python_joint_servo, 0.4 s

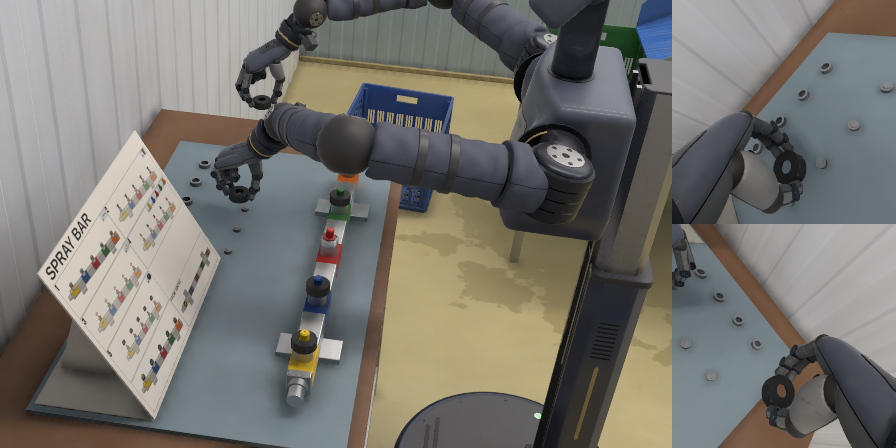R joints 104 49 -109 84 91 -47 14, 658 -265 152, 0 -1 -100, 93 37 0, 34, tips 14 21 124, 23 70 125, 6 70 126, -10 43 56, -22 42 51. L joints 101 13 -117 80 68 -46 68, 642 -11 74, 1 0 -100, -96 28 -1, 34, tips 15 -21 124, 24 -69 125, 6 -71 125, -10 -43 56, -22 -41 51. Torso joints 690. Camera 244 1467 1063, 11 -81 -57, -98 -17 5
right.servo_j([1.819, 0.862, -1.897, 1.460, 1.587, -0.826, 0.243])
right.gripper.move(0.034)
right.move_thumb(0.014, 0.021, 0.124)
right.move_index(0.023, 0.070, 0.125)
right.move_middle(0.006, 0.070, 0.126)
right.move_ring(-0.010, 0.043, 0.056)
right.move_little(-0.022, 0.042, 0.051)
left.servo_j([1.756, 0.218, -2.047, 1.404, 1.184, -0.808, 1.183])
left.gripper.move(0.034)
left.move_thumb(0.015, -0.021, 0.124)
left.move_index(0.024, -0.069, 0.125)
left.move_middle(0.006, -0.071, 0.125)
left.move_ring(-0.010, -0.043, 0.056)
left.move_little(-0.022, -0.041, 0.051)
torso.move(0.690)

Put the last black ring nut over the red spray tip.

right.servo_j([1.684, 0.924, -1.688, 1.492, 2.010, -1.011, -0.646])
right.gripper.move(0.020)
right.move_thumb(0.015, 0.042, 0.119)
right.move_index(0.022, 0.059, 0.122)
right.move_middle(0.006, 0.059, 0.122)
right.move_little(-0.022, 0.041, 0.052)
left.servo_j([1.876, 0.347, -2.053, 1.757, 1.090, -1.073, 1.608])
left.gripper.move(0.020)
left.move_thumb(0.017, -0.042, 0.119)
left.move_index(0.022, -0.059, 0.123)
left.move_middle(0.006, -0.060, 0.122)
left.move_little(-0.021, -0.041, 0.051)
